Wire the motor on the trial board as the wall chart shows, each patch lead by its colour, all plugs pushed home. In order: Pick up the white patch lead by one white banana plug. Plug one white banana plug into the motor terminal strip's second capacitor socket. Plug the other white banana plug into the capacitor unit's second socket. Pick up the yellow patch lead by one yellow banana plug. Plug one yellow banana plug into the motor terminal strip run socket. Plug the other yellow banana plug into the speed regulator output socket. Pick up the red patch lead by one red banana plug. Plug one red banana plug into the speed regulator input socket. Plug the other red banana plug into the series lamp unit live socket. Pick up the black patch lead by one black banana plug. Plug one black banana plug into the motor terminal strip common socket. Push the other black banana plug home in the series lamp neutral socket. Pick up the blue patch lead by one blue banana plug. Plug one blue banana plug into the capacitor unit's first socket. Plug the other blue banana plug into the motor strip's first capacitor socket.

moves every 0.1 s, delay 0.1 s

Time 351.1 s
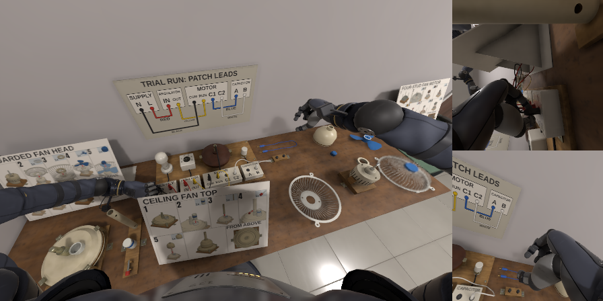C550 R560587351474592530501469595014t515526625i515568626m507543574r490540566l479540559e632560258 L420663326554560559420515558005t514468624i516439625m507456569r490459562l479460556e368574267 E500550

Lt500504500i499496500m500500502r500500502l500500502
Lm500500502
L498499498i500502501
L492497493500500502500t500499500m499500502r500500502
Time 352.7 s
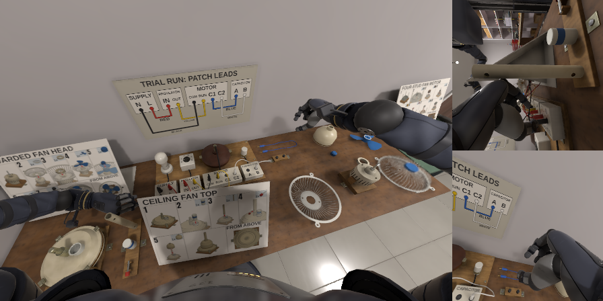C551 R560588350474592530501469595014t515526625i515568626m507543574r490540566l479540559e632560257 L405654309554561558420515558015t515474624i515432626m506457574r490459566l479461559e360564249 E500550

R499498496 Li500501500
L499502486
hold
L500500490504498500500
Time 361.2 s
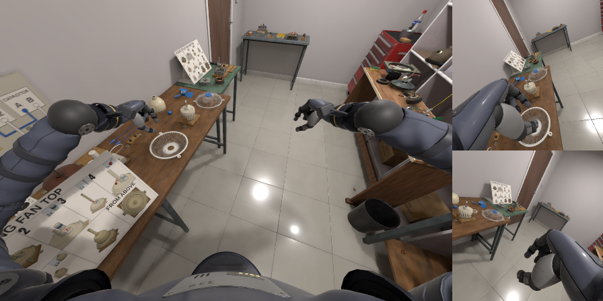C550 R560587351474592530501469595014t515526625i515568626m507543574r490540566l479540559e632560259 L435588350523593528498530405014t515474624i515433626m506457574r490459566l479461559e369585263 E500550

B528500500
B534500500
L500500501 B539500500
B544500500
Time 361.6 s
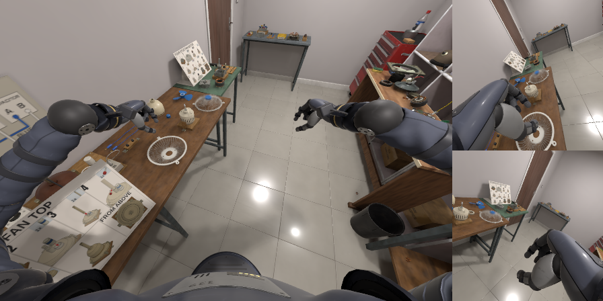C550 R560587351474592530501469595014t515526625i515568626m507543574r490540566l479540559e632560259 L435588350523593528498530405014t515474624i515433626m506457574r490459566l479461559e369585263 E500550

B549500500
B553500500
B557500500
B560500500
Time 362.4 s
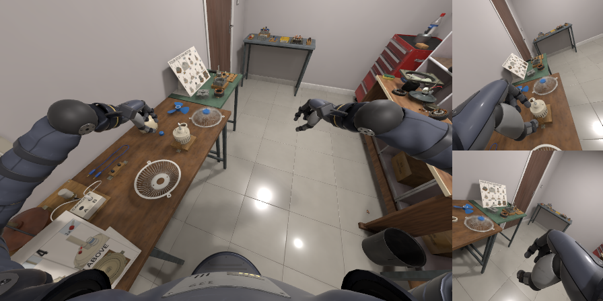C550 R560587351474592530501469595014t515526625i515568626m507543574r490540566l479540559e632560258 L435588350523593528498530404014t515474624i515433626m506457574r490459566l479461559e369585263 E500550

B572500500
B572500501
B573500501
B573500500
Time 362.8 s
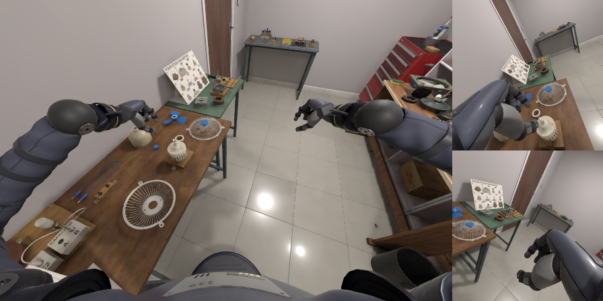C550 R560588351474592530501469595014t515526625i515568626m507543574r490540566l479540559e632560258 L435588349523593528498529404014t515474624i515433626m506457574r490459566l479461559e369585262 E500550

B572500500
B571500500
B570500500
B568500500
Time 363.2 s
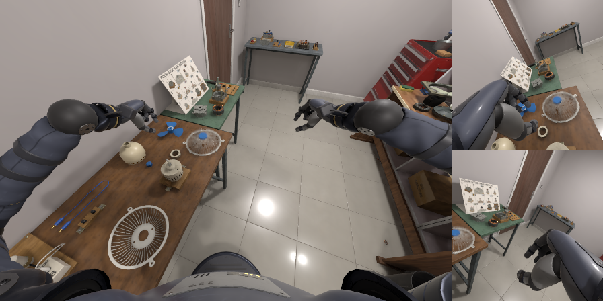C550 R560588351474592530501469595014t515526625i515568626m507543574r490540566l479540559e632560258 L435588349523593528498529404014t515474624i515433626m506457574r490459566l479461559e369585262 E500550

B565500500
B562500500
B559500500
B555500500
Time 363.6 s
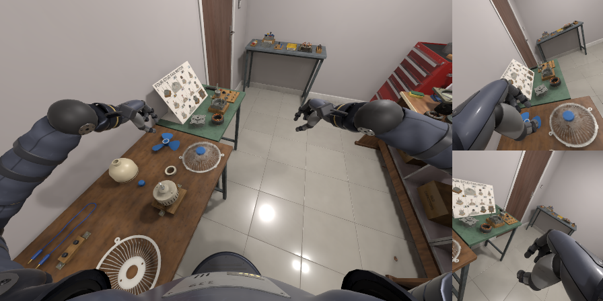C550 R560588351474592530501469595014t515526625i515568626m507543574r490540566l479540559e632560258 L435588349523593528498529404014t515474624i515433626m506457574r490459566l479461559e369585262 E500550

B551500500
B547500500
B542500500
B537500500
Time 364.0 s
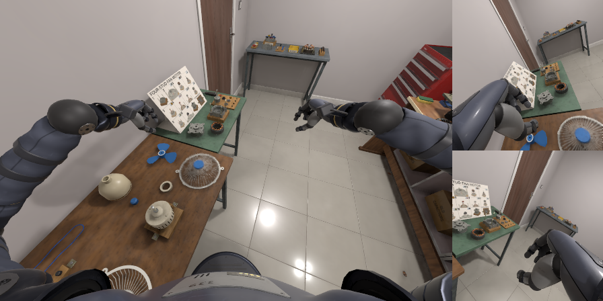C550 R560588351474592530501469595014t515526625i515568626m507543574r490540566l479540559e632560258 L435588349523593528498529404014t515474624i515433626m506457574r490459566l479461559e369585262 E500550

B532500500
B526500500
B520500500
B515500500
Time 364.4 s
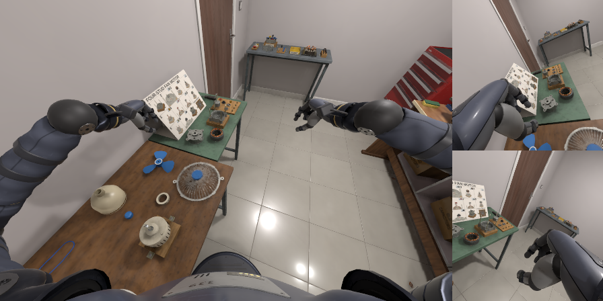C551 R560588351474592530501469595014t515526625i515568626m507543574r490540566l479540559e632560257 L435588349523593528498529404014t515474624i515433626m506457574r490459566l479461559e369585262 E500550

B509500500
B503500501
B500500504
B500500509
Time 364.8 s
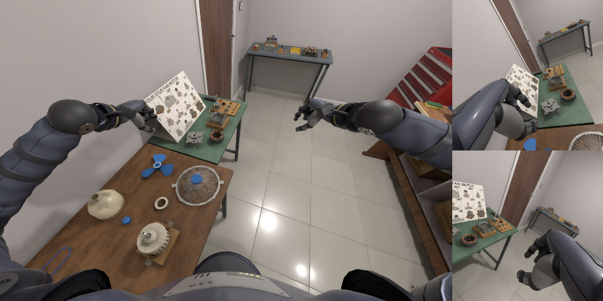C551 R560588351474592530501469595014t515526625i515568626m507543574r490540566l479540559e632560257 L435588349523593528498529404014t515474624i515433626m506457574r490459566l479461559e369585262 E500550

B500500516
B500500523
R498501501 B500500529
B500500534
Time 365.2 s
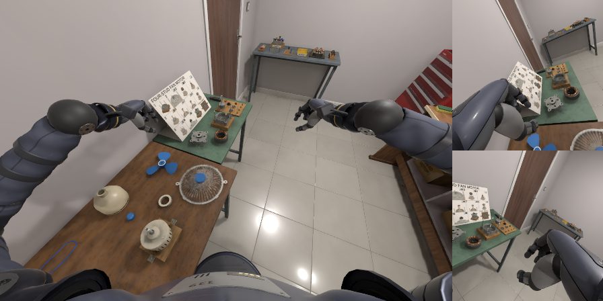C550 R560588351474592530501469595014t515526625i515568626m507543574r490540566l479540559e632560258 L435588349523593528498529404014t515474624i515433626m506457574r490459566l479461559e369585262 E500550

L499500499 B500500539
B500500545
L499500499 B500500551
B500500555
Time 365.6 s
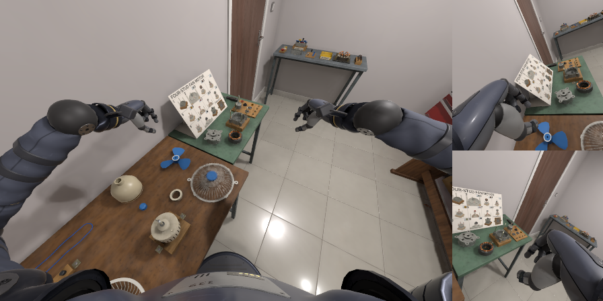C550 R560588351474592530501469595014t515526625i515568626m507543574r490540566l479540559e632560258 L435588349523593528498529404014t515474624i515433626m506457574r490459566l479461559e369585262 E500550

R499499501 B500500560
B500500564
B500501568
B500501571
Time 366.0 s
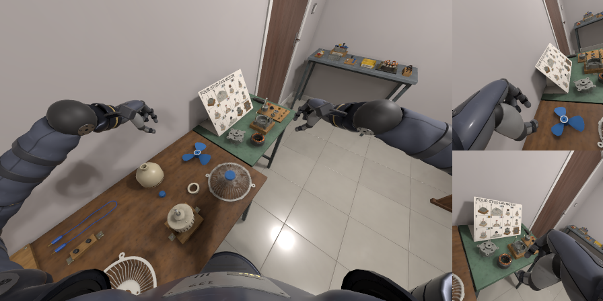C550 R560588351474592530501469595014t515526625i515568626m507543574r490540566l479540559e631560258 L435588349523593528498529404014t515474624i515433626m506457574r490459566l479461559e369585262 E500550

B500501575
R499500500 L499500499 B500501578
B500501580
B500501581
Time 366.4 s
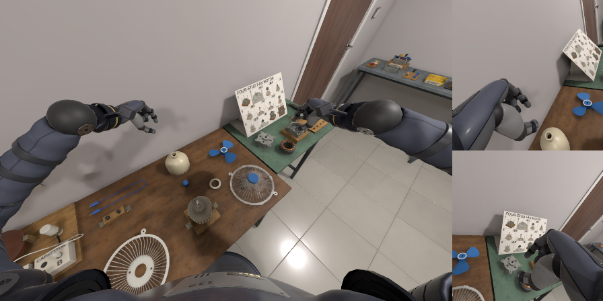C550 R560588351474592530501469595014t515526625i515568626m507543574r490540566l479540559e631560259 L434588349523593528498529404014t515474624i515433626m506457574r490459566l479461559e369585262 E500550

B500501583
L500499500 B499501584
B499501585
B500501585
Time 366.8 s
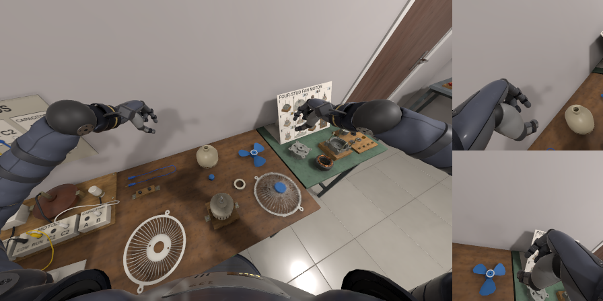C550 R560588351474592530501469595014t515526625i515568626m507543574r490540566l479540559e631560259 L434588349523593528498529404014t515474624i515433626m506457574r490459566l479461559e369585261 E500550

B500501584
B500501583
B500501582
L500500499 B499501580
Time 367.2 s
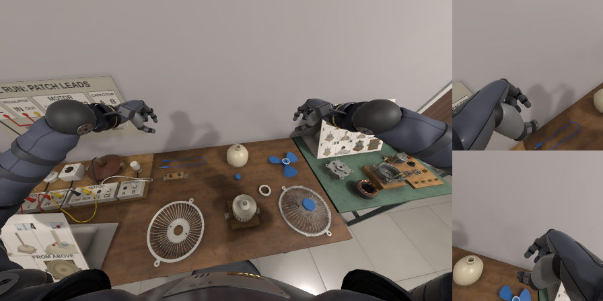C550 R560588351474592530501469595014t515526625i515568626m507543574r490540566l479540559e632560259 L434588349523593528498529404014t515474624i515433626m506457574r490459566l479461559e369585262 E500550

B499501577
B499501575
B500501572
B500501568
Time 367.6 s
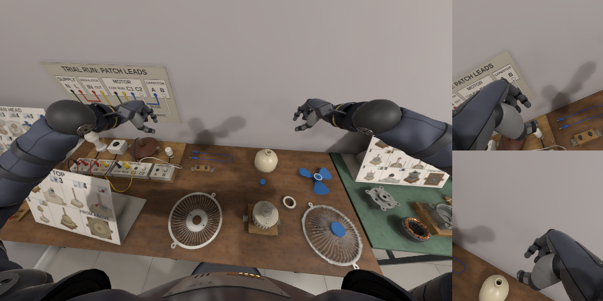C550 R560588351474592530501469595014t515526625i515568626m507543574r490540566l479540559e632560259 L434588349523593528498529404014t515474624i515433626m506457574r490459566l479461559e369585262 E500550

B499501564
R501500499 L501500500 B499501559
B499501555
B499501550
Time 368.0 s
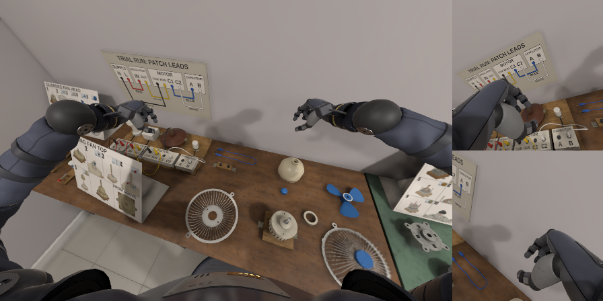C550 R560588351475592530501469595014t515526625i515568626m507543574r490540566l479540559e632560258 L434588349523593528498529404014t515474624i515433626m506457574r490459566l479461559e369585262 E500550

B500501545
B500501540
L501500501 B499501533
B499501527
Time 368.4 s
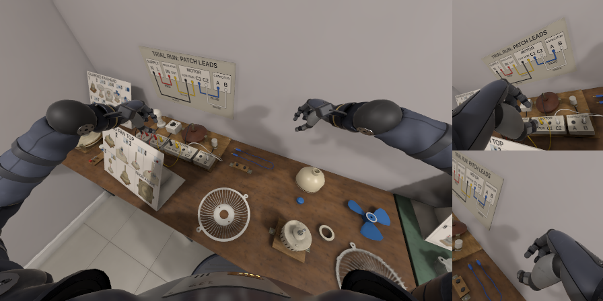C550 R560588351475592530501469595014t515526625i515568626m507543574r490540566l479540559e632560258 L434588349523593528498529404014t515474624i515433626m506457574r490459566l479461559e369585262 E500550

B500501522
R501500499 B500501516
R502500500 L501500501 B499501509
hold
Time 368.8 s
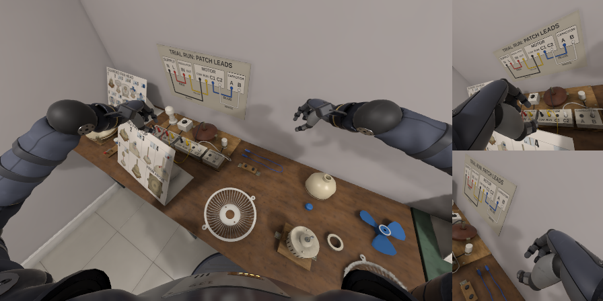C550 R560588351475592530501469595014t515526625i515568626m507543574r490540566l479540559e632560259 L435588349523593528498529404014t515474624i515433626m506457574r490459566l479461559e369585262 E500550

hold
hold
hold
hold
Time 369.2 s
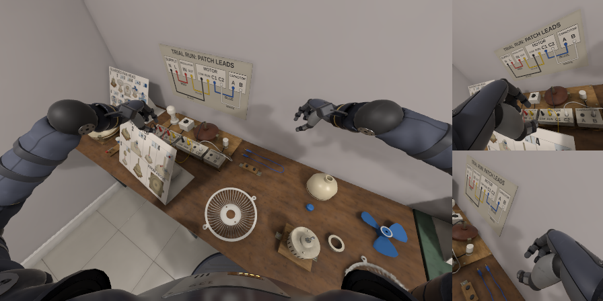C550 R560588351474592530501469595014t515526625i515568626m507543574r490540566l479540559e632560258 L435588349523593528498529404014t515474624i515433626m506457574r490459566l479461559e369585263 E500550

R497508505498502500500 B500500500
R494517510497505499500
R490526515496506499500
R487533519495506499500
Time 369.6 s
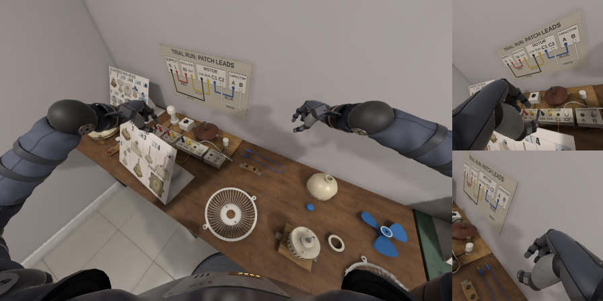C550 R559591353476593529504471596014t515526625i515568626m507543574r490540566l479540559e630562262 L435588349523593528498530404014t515474624i515433626m506457574r490459566l479461559e369585263 E500550

R484539521494507498500
R481541522494508497500
R479542521494507497500e473520535
R478543521494507497500e471519533
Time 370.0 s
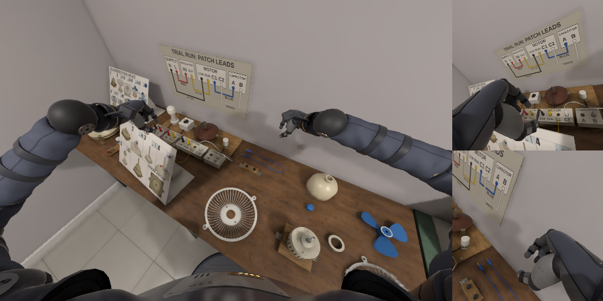C550 R552607361481596523514480597014t515526625i515568626m507543574r490540566l479540559e622570276 L435588349523593528498529404014t515474624i515433626m506457574r490459566l479461559e369585262 E500550

R477543520494508497500e467518533
R476543519494508497500e464521530
R477542519494509496500e462521527
R477543518494509496500e459520525
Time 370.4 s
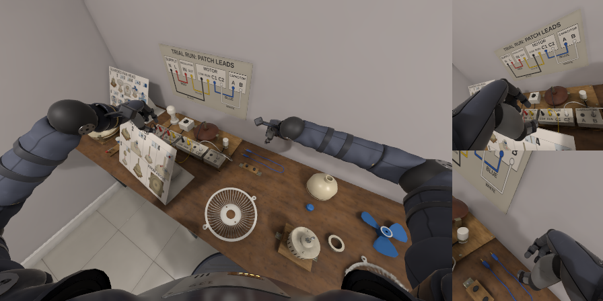C550 R543627370487598515524489596014t515526625i515568626m507543574r490540566l479540559e608578290 L435588349523593528498529404014t515474624i515433626m506457574r490459566l479461559e369585262 E500550

R476543518495510497500e456520522
R477544517495510497500e454520519
R480544515495511497500e453519515
R482545513496511498500e453518511
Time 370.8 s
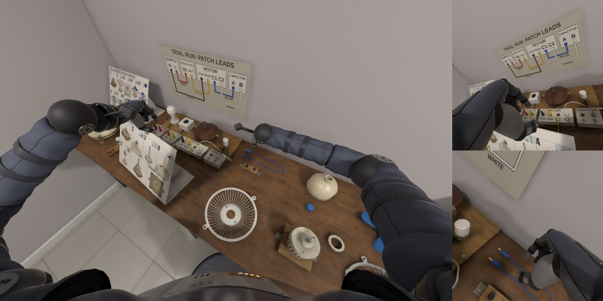C550 R533646378494600507537496593014t515526625i515568626m507543574r490540566l479540559e589587300 L435588349523593528498529404014t515474624i515433626m506457574r490459566l479461559e369585262 E500550

R486542510497509499500
R491536507498507499500
R496528504499505499500
R499521502
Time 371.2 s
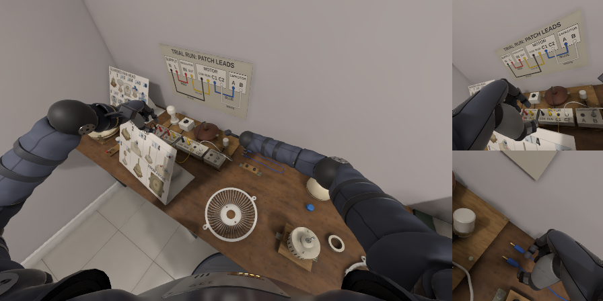C550 R527664382497600502550500587014t515526625i515568626m507543574r490540566l479540559e571594303 L435588349523593528498529404014t515474624i515433626m506457574r490459566l479461559e370585262 E500550

R500511501500501500500
R500503500
hold
hold
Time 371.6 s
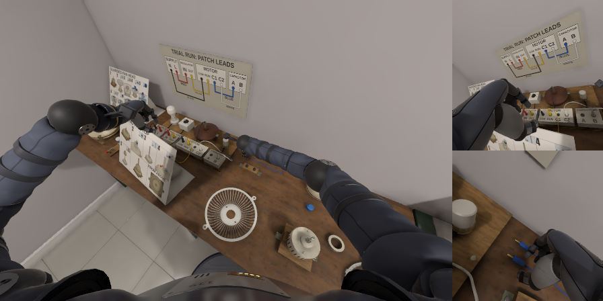C550 R526670383497600501552500585014t515526625i515568626m507543574r490540566l479540559e566597303 L435588349523593528498529404014t515474624i515433626m506457574r490459566l479461559e369585262 E500550

R499505504501500500500
R497510508
R496512509
R497512508
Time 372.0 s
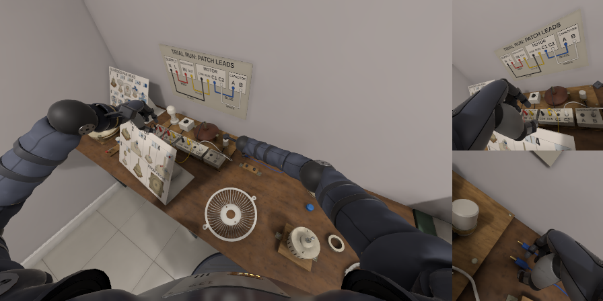C550 R525673385497600502552500585014t515526625i515568626m507543574r490540566l479540559e563597303 L435588349523593528498529404014t515474624i515433626m506457574r490459566l479461559e369585262 E500550

R498512505
R499509502
R500505500
hold
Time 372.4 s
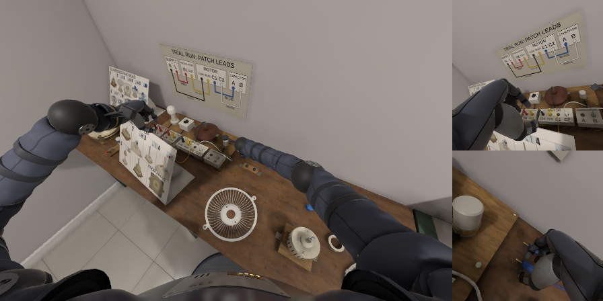C550 R525677388497600502552500585015t515526625i515567626m507543574r490540566l479540559e557598303 L435588349523593528498530404014t515474624i515433626m506457574r490459566l479461559e369585263 E500550

hold
Rt500506500i500494500
hold
Rt500507499i500493499
Rt500507499i501491499
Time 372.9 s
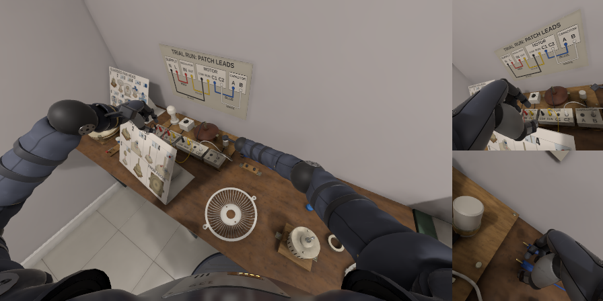C550 R525677388497600503552499585011t515529625i515566626m507543574r490540566l479540559e556598303 L435588349523593528498530404014t515474624i515433626m506457574r490459566l479461559e369585263 E500550

hold
Rt500504500i501493500
Rt500503500i501492499
Rt500502499i501493498
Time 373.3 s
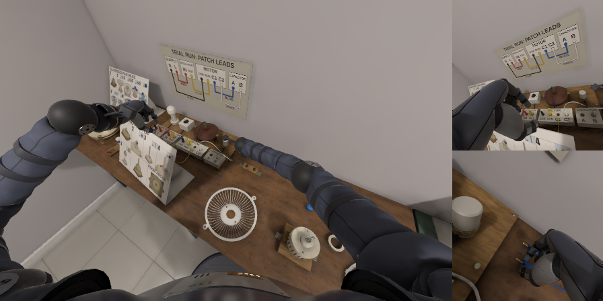C550 R525677388497600503552499585002t515535624i515561626m507543574r490540566l479540559e556598303 L435588349523593528498529404014t515474624i515433626m506457574r490459566l479461559e369585263 E500550

Rt501509497i502487495m500500498r500500498l500500498
Rt502515494i503482493m500500497r500500497
Rt502517494i503483493m500500497l501500497
Rt502517494i503483494m500500497r500500497
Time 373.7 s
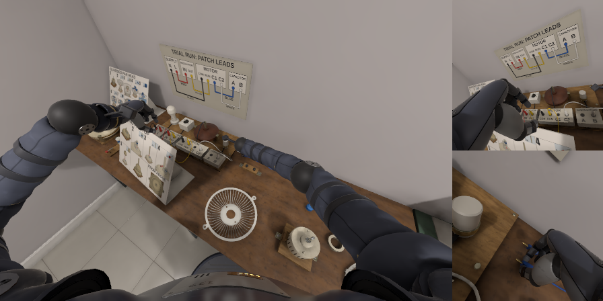C550 R525677388497600503552499585000t515535624i516558626m507543573r490540564l479540558e556598303 L435588349523593528498529404014t515474624i515433626m506457574r490459566l479461559e369585262 E500550

Rm500500497r500500497l501501498
R499500499i503483493m500500497l500500498
R499497499m500500497r500500497l500500498
R500493500
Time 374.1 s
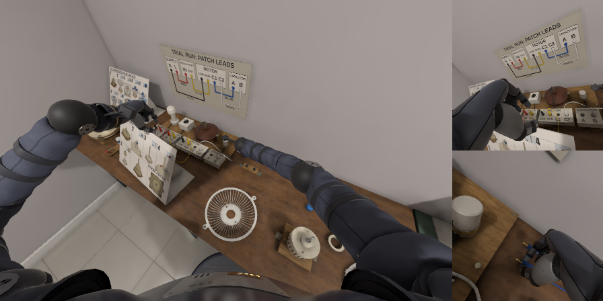C550 R525677388497600503552499585000t515536624i516558626m507544569r490540561l479540555e556598303 L435588349523593528498530404014t515474624i515433626m506457574r490459566l479461559e369585263 E500550

R501489500t502516494m500500497r500501497l500501498
R501487499
R500486499i503483494m500500497l500501498
R500491500
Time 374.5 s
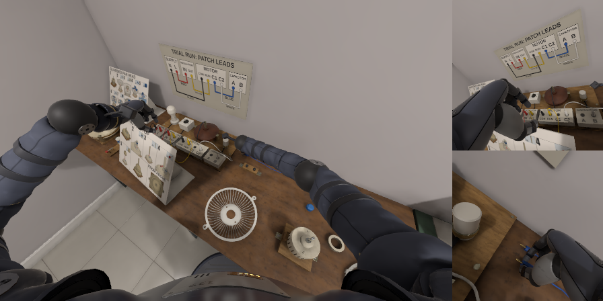C550 R525673387497600502552500585000t515536624i516558625m507544566r490541558l479541553e559597304 L435588349523593528498529404014t515474624i515433626m506457574r490459566l479461559e369585262 E500550

Rt502517494m500501498r500501499l500501498
hold
R500499500
R500497500r499501499
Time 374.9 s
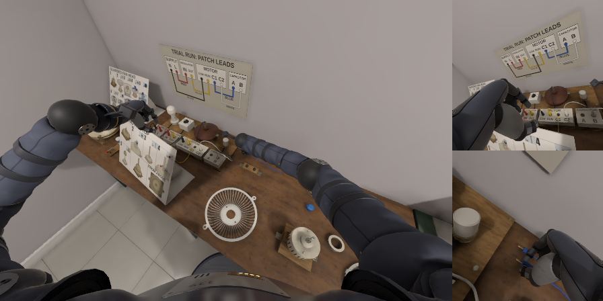C550 R525671387497600502552500585000t515536624i516558626m507545563r490542557l478542551e561597304 L435588349523593528498529404014t515474624i515433626m506457574r490459566l479461559e369585262 E500550

R500489500e507493503
R500478500e512489505
R500467500e515487505
R500460500500500501500e516485505
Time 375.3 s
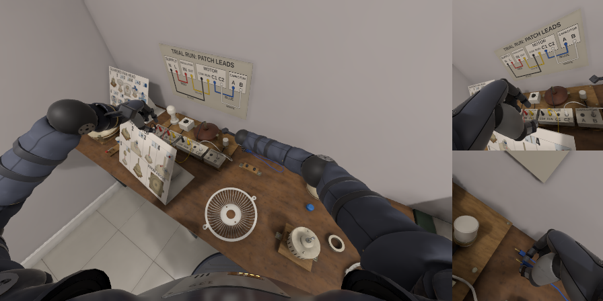C550 R525663387497600502552499585000t515536624i516558626m507545563r490542556l478542551e563594305 L435588349523593528498529404014t515474624i515433626m506457574r490459566l479461559e369585262 E500550

R499454500501500501500e517482505
R500449500e516480505
R500447500500499501500e514479506
R499447500501498501500e512478506
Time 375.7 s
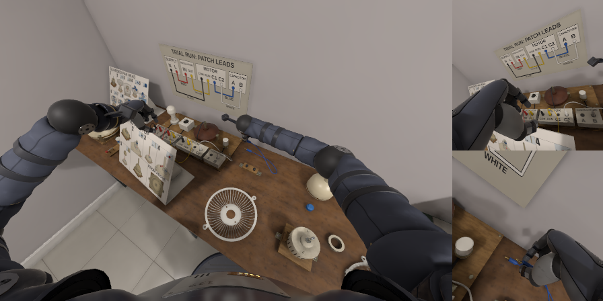C550 R524643387496600504552499586000t515536624i516558626m507545563r490542556l478542551e571587307 L435588349523593528498529404014t515474624i515433626m506457574r490459566l479461559e369585262 E500550

R498448500e509478505
R499447501501499501500e507478505
R498447501502498502500e507477505
R498447500502498502500
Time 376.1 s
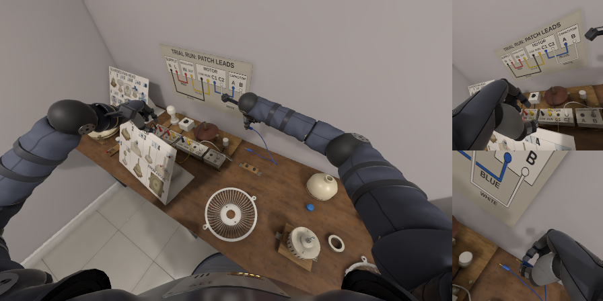C550 R524619388494600506550498587000t515536624i516558626m507545563r490542556l478542551e575577310 L435588349523593528498529404014t515474624i515433626m506457574r490459566l479461559e369585262 E500550

R498448500502498501500
R497448501502497501500
R496447502502497502500
R496447502503497502500e500474503
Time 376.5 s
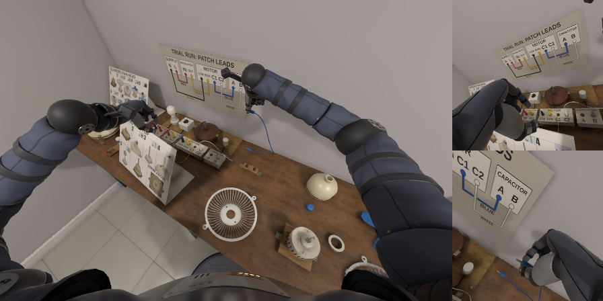C550 R523596388492599509546496588000t515536624i516558626m507545563r490542556l478542551e577567311 L435588349523593528498529404014t515474624i515433626m506457574r490459566l479461559e369585262 E500550

R496448501504496502500e500472503
R496448501504496502500
R495448501504496502500
R493448502504495502500
